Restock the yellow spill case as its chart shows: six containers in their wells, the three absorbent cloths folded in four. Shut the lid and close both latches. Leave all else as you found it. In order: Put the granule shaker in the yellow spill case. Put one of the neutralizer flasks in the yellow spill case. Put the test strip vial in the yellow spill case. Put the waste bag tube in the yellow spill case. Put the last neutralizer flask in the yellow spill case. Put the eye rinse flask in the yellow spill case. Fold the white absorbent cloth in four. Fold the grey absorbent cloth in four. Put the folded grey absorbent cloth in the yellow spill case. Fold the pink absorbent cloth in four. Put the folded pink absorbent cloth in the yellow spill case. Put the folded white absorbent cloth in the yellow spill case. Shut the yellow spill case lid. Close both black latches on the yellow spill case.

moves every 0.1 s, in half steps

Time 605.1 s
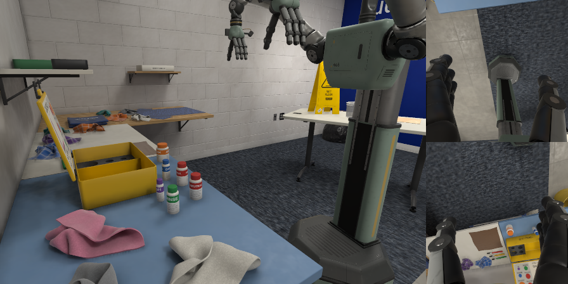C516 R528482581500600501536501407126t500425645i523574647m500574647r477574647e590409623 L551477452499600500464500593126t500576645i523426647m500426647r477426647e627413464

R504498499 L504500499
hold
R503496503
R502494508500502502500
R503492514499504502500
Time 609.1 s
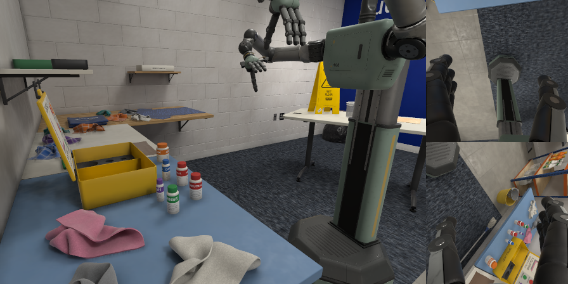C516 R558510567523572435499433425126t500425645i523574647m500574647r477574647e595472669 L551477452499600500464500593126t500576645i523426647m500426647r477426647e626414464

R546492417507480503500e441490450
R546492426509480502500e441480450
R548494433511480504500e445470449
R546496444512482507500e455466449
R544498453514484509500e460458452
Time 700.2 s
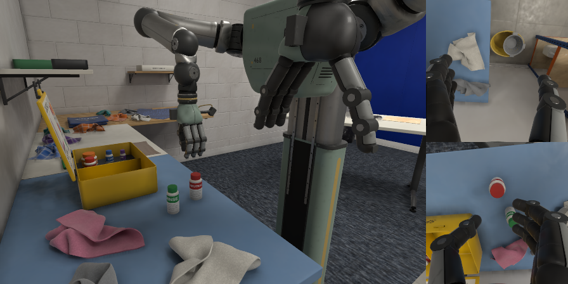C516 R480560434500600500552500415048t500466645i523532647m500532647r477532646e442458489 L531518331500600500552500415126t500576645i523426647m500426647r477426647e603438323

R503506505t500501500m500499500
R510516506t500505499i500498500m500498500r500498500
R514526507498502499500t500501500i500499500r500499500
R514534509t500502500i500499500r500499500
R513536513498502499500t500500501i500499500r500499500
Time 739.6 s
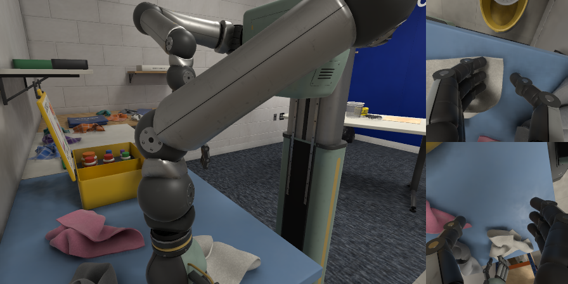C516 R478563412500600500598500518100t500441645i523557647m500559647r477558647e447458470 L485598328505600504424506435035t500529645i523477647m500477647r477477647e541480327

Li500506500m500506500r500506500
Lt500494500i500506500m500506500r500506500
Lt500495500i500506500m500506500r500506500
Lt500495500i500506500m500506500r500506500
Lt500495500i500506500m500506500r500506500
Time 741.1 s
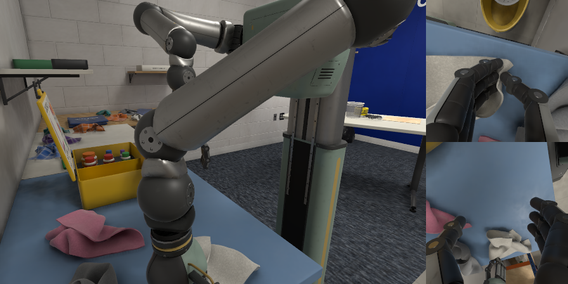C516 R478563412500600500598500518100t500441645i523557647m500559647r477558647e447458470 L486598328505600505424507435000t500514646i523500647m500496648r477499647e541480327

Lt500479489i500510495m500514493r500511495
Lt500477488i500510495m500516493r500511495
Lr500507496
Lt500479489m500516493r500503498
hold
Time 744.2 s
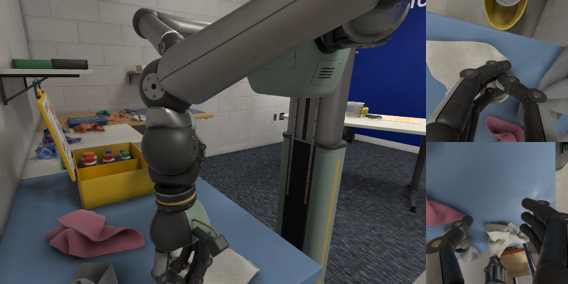C516 R477563413504599485598499522076t500452646i523545646m500546647r477545647e443460482 L487581332505600504424506436000t500510645i523511641m500494648r477509642e546471324

R495498505485498495500i500499500m500499500r500499500 L507442529499504502500
R495498505485498495500t500501500i500498501m500497500r500498500 L509444531499504502500
R497500505483496496500i500499500m500500499 L510444533499504502500
R497500505483496496500t500507500i500497500m500497500r500497500 L510444535498504500500
R495498505485496495500t500501500i500499500m500499500r500499500 L508444535498504500500e506466501
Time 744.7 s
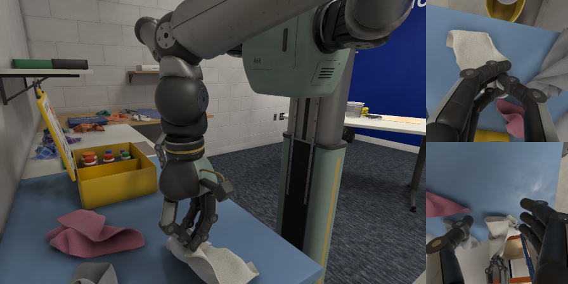C516 R476563413509595471597499525071t500454646i523543647m500543647r477543647e440464495 L489566340503600502421503439000t500510645i523511641m500494648r477509642e551463322

R495498505485496495500t500500499 L508446533499504502500e505468503
R495500503485496495500t500501499 L510446533499504502500
R495500503485498495500e498512546 L510446533499504502500
R497498505485498495500 L510444533499504502500
R497498505485496495500 L508444533498504500500e500462508
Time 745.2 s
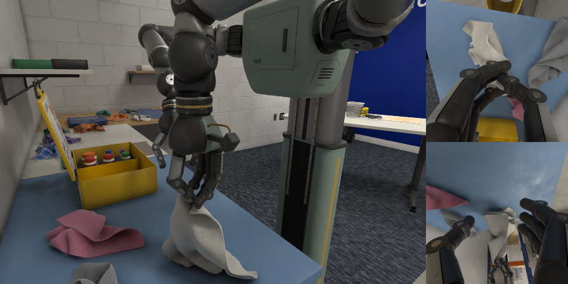C516 R474563414514590458596498528070t500455645i523543647m500543647r477542647e440468507 L491552349500600500419500441000t500510645i523511641m500494648r477509642e554454322

R497500505485496495500 L507446531498504500500e495450515
R495500503485496497500 L507446531500504500500e497454515
R495500503483496496500 L505444532500504500500
R497500503483498496500 L505444530500504500500e497460515
R497500503485498495500 L507442529502504500500e499450521
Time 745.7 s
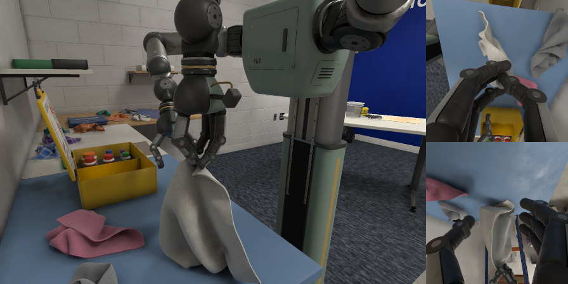C516 R473563414519582446595499532070t500455645i523543647m500543647r477542647e441473519 L493537357500600499417499445000t500510645i523511641m500494648r477509642e555442325

R497498505485496495500 L507442531502504500500e501454520
R495498505485496495500 L505446532500504500500e501460520
R495500503485498495500 L505446530500506500500e500452527
R497500503485498497500 L504448526e502456524
R497498503487498499500 L505456523500504500500
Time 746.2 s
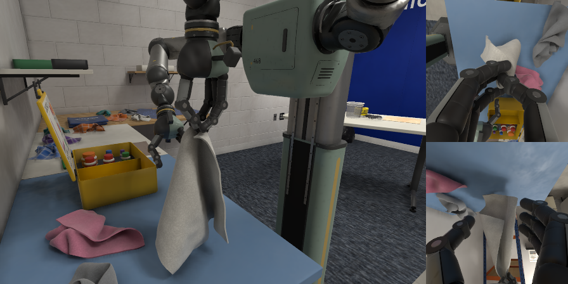C516 R472563415523573436594500534070t500455645i523543647m500543647r477542647e443478528 L494522365500600500415499448000t500510645i523511641m500494648r477509642e557429331

R498498500491498498500 L506466517
R500498500493498497500 L505478511
L501488506
hold
hold
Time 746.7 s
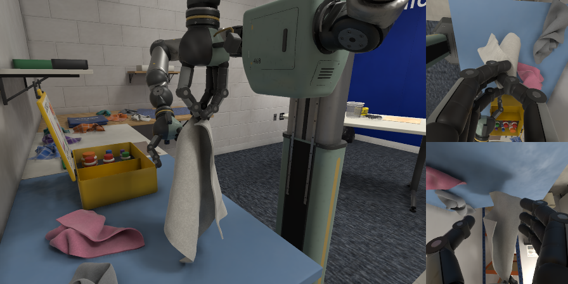C516 R471563415525570434594500535070t500455645i523543647m500543647r477542647e444479531 L494518367500600500414500449000t500510645i523511641m500494648r477509642e557427333

hold
hold
hold
hold
hold
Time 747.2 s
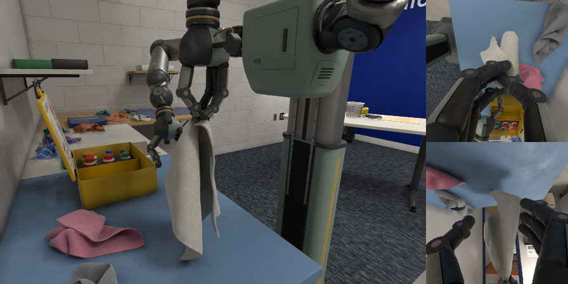C516 R471563415525570434594500535070t500455645i523543647m500543647r477542647e444479531 L494519367500600500414500449000t500510645i523511641m500494648r477509642e557427333

hold
R504498499 L504500499
hold
R504500499
hold
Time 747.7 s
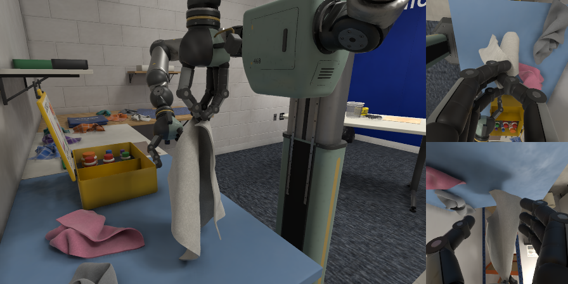C516 R471563415525571434594500535070t500455645i523543647m500543647r477542647e444479530 L494519367500600500414500449000t500510645i523511641m500494648r477509642e557427333

hold
hold
hold
hold
hold
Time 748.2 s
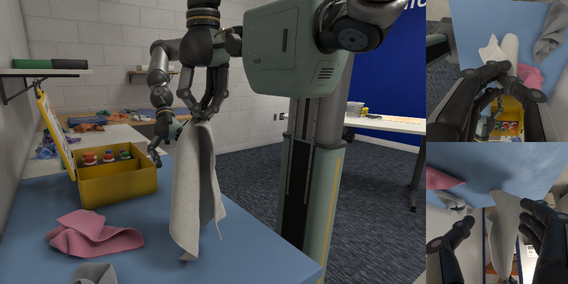C516 R471563415525571434594500535070t500455645i523543647m500543647r477542647e444479530 L494519367500600500414500449000t500510645i523511641m500494648r477509642e557427333

hold
hold
hold
hold
hold
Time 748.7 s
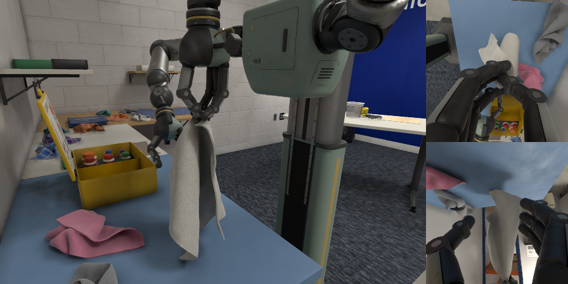C516 R471563415525571434594500535070t500455645i523543647m500543647r477542647e444479530 L494519367500600500414500449000t500510645i523511641m500494648r477509642e557427333

hold
hold
hold
hold
hold
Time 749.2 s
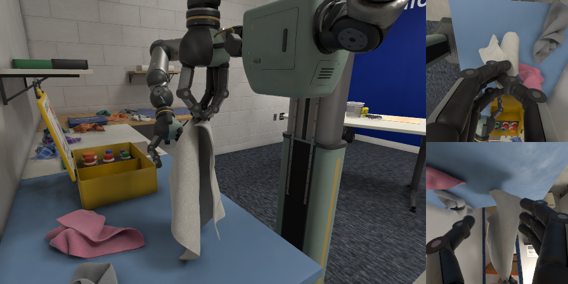C516 R471563415525571434594500535070t500455645i523543647m500543647r477542647e444479530 L494519367500600500414500449000t500510645i523511641m500494648r477509642e557427333

hold
hold
hold
hold
hold
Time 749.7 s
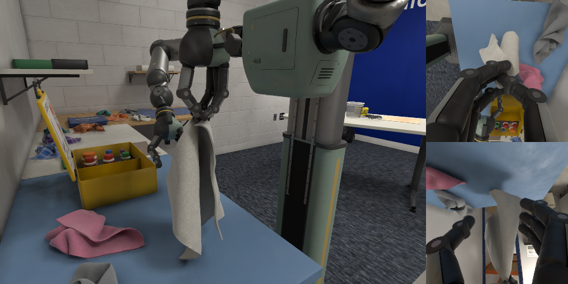C516 R471563415525571434594500535070t500455645i523543647m500543647r477542647e444479530 L494519367500600500414500449000t500510645i523511641m500494648r477509642e557427333

hold
hold
hold
hold
R503496487496500499500t500502500i500498500m500498500r500498500
R504496472491502498500t500506500i500495500m500494500r500495500
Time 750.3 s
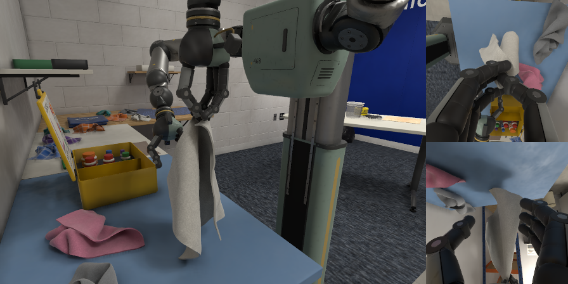C516 R472563413525569432594500535068t500456645i523542647m500542647r477542647e444480530 L494519367500600500414500449000t500510645i523511641m500494648r477509642e557427333

R503496460486504495500t500509500i500491500m500491500r500491500
R504496448482506494500t500511500i500489500m500489500r500489500
R505494443480506494500t500502500i500499500m500499500r500499500
R505494443478506495500t500506499i500497499m500497499r500497499
R505494443478506495500t500502500i500497500m500497500r500497500
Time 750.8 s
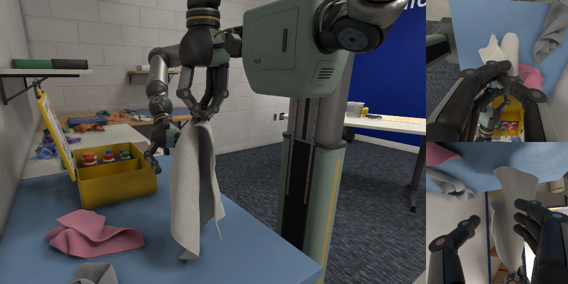C516 R472562398525555420595501530050t500465644i523533646m500533646r477533646e443487524 L494519367500600500414500449000t500510645i523511641m500494648r477509642e557427333

R507494443480504494500t500505500i500495500m500495500r500495500e500534463
R505494443480504494500t500503500i500499500m500499500r500499500e499530461
R505496441480506494500t500508499i500496499m500496499r500496499
R505496441480506494500t500501500i500498500m500498500r500499500
R506494445480506494500t500503500i500498500m500498500r500498500
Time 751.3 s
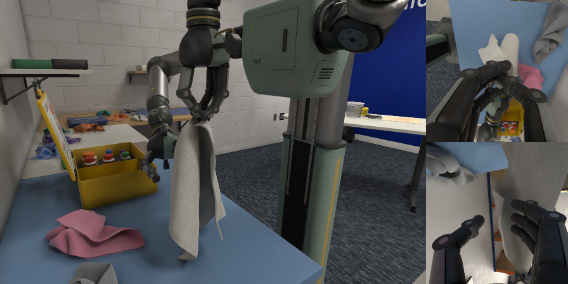C516 R473560381524539411597500526040t500471644i523529646m500529646r477529646e444497514 L494519367500600500414500449000t500510645i523511641m500494648r477509642e557427333

R504496456483506496500t500498501i500500501m500500501r500500501
R503498470487504497500
R503496485493502497500
hold
hold
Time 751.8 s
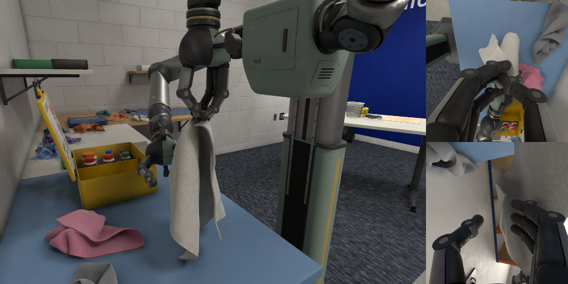C516 R473560375523531408597500524042t500470645i523529647m500529647r477529647e445503509 L494519367500600500414500449000t500510645i523511641m500494648r477509642e557427333

hold
hold
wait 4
R502500500
R505502495
R508504490
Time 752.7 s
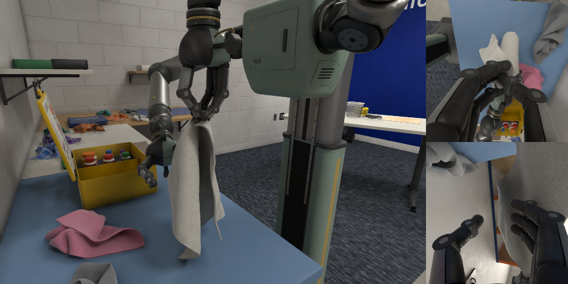C516 R474560375523531408597500524042t500469645i523529647m500529647r477529647e445503509 L494519367500600500414500449000t500510645i523511641m500494648r477509642e557427333

R510508481
R513510476
R514510474
R514510474
R511510479
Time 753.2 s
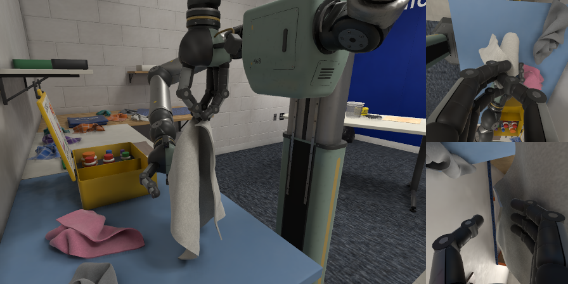C516 R477563368523531408597500524042t500469645i523529647m500529647r477529647e447507502 L494519366500600500414500449000t500510645i523511641m500494648r477509642e557427333

R509506486
R505502495
hold
hold
hold
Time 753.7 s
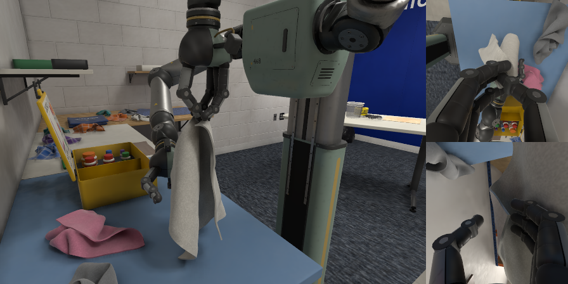C516 R478564366523531408597500524042t500469645i523529647m500529647r477529647e447508500 L494519367500600500414500449000t500510645i523511641m500494648r477509642e557427333

hold
R500498502
hold
R500498502
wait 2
Rt500504500i500495500m500496500r500495500
Rt500505500i500494500m500494500r500494500
Rt500505500i500494500m500494500r500494500
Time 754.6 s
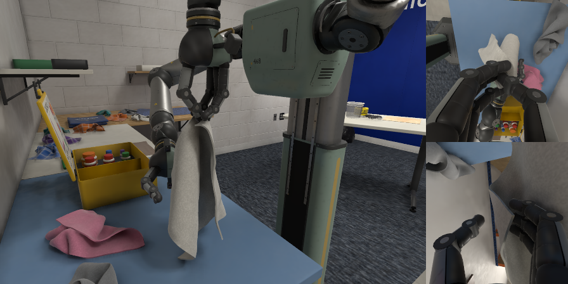C516 R477564366522531408597500524036t500472645i523525647m500526647r477525647e447508500 L494519366500600500414500449000t500510645i523511641m500494648r477509642e557427333

Rt500505500i500494500m500494500r500494500
Rt500505500i500494500m500494500r500494500
Rt500505500i500494500m500494500r500494500
Rt500505500i500494500m500494500r500494500
Rt500505500i500494500m500494500r500494500
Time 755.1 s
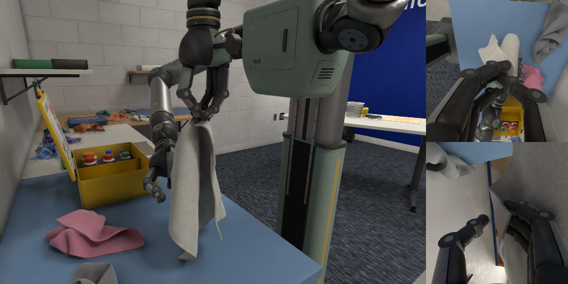C516 R477564366522531408597500524021t500479645i523517647m500517647r477517647e447508500 L494519367500600500414500449000t500510645i523511641m500494648r477509642e557427333

Rt500505500i500494500m500494500r500494500
Rt500505500i500494500m500494500r500494500
Rt500505500i500494500m500494500r500494500
Rt500505500i500493499m500494499r500493499
Rt500505500i500494499m500494499r500494499
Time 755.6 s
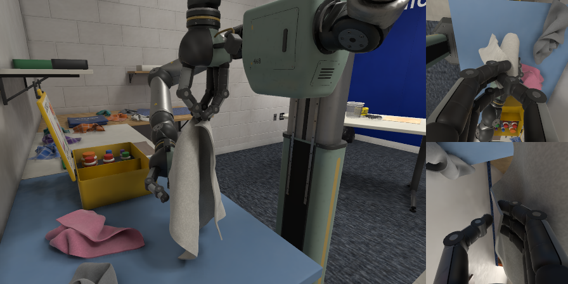C516 R478564366523531408597500524005t500486645i523508647m500508647r477508647e447508500 L494519367500600500414500449000t500510645i523511641m500494648r477509642e557427333

Rt500505500i500494500m500494500r500494500
Rt500505500i500495500m500495500r500495500
Rt500506500i500496500m500494500r500495500
Rt500505498i500498499m500495498r500498499
Rt500514494i500494497m500490496r500494497
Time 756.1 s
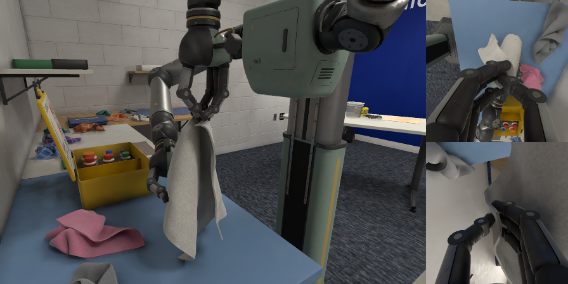C516 R478564366523531408597500524000t500489646i523501647m500507649r477501647e447508500 L494519367500600500414500449000t500510645i523511641m500494648r477509642e557427333

Rt500521489i500490495m500485493r500490495
Rt500523487i500489495m500483492r500489495
Rt500522488i500493497
Rr500496498
hold
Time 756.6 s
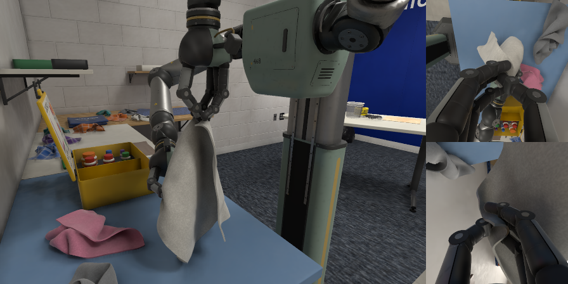C516 R478564366523531408597500524000t500492645i523491642m500508649r477492643e447508500 L494519366500600500414500449000t500510645i523511641m500494648r477509642e557427333

hold
hold
hold
hold
hold
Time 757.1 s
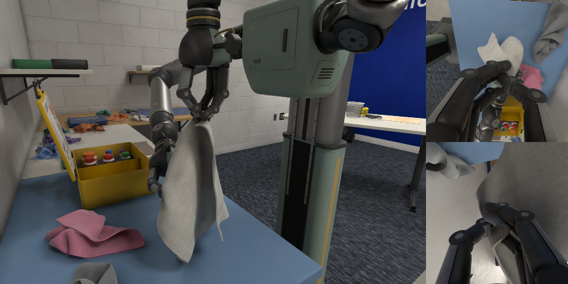C516 R478564366523531408597500524000t500492645i523491642m500508649r477492643e447508500 L494519367500600500414500449000t500510645i523511641m500494648r477510642e557427333

hold
hold
hold
hold
hold
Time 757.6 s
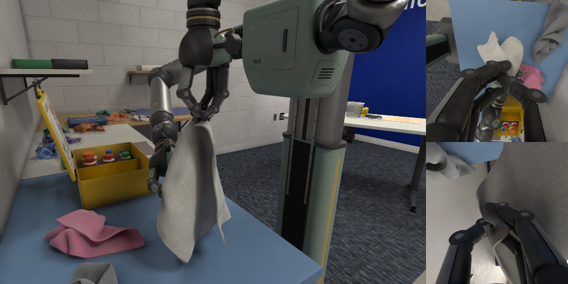C516 R478564366523531408597500524000t500492645i523491642m500508649r477492643e447508500 L494519367500600500414500449000t500510645i523511641m500494648r477510642e557427333

hold
hold
hold
hold
hold
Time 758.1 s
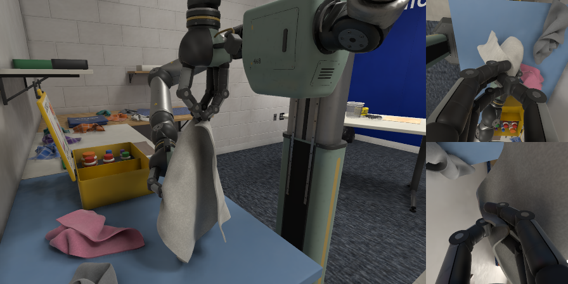C516 R478564366523531408597500524000t500492645i523491642m500508649r477492643e447508500 L494519367500600500414500449000t500510645i523511641m500494648r477510642e557427333

hold
hold
hold
hold
hold
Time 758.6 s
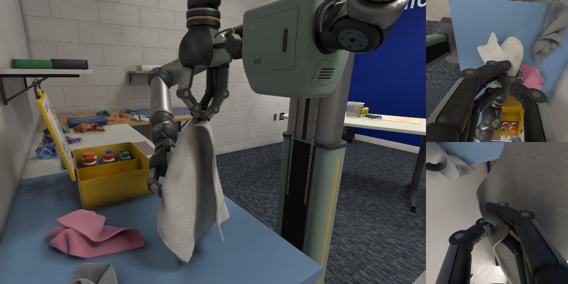C516 R478564366523531408597500524000t500492645i523491642m500508649r477492643e447508500 L494519367500600500414500449000t500510645i523511641m500494648r477510642e557427333

hold
hold
hold
hold
hold
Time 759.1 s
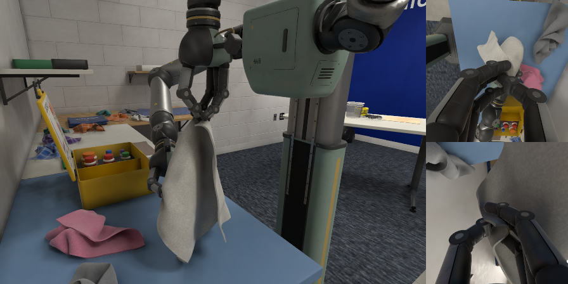C516 R478564366523531408597500524000t500492645i523491642m500508649r477492643e447508500 L494519367500600500414500449000t500510645i523511641m500494648r477510642e557427333

R502496508504500501500 L506498501
R501496514507498503500e490476500 L510498498502500500500
R502494516511496504500e489474498 L514500497
R504494516513496503500e490472500 L515500494502500500500
R504492518513496503500 L515500494502500500500
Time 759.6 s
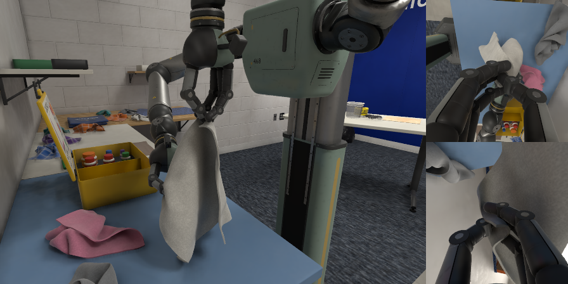C516 R478563369524538411597500526000t500492645i523491642m500508649r477492643e445503501 L496519365500600501414501449000t500510645i523511641m500494648r477510642e560427331

R503492520514496505500 L515502494502500500500
R503492522515494505500 L516504496504500499500
R504490524517494504500 L517502494
R504488524517494504500 L519504493501500498500
R504488524518494506500r500498499 L519506493503500497500
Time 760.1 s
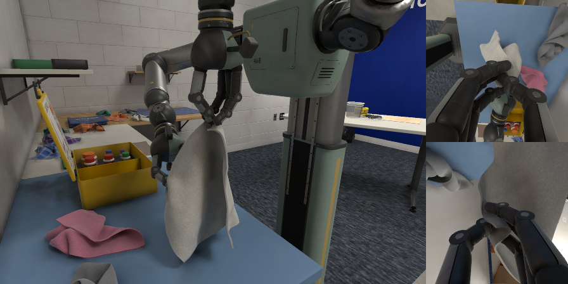C516 R478562375526552418595500530000t500493645i523491642m500508649r477492643e442494502 L500520363501600504414503449000t500510645i523511641m500494648r477510642e564429329

R504488526520494506500 L519506493504500499500
R506486527520494506500 L519508493504500499500
R508484527520494506500 L519508493
R508482525522494505500 L517508494504500499500
R510480524522492505500 L517510494
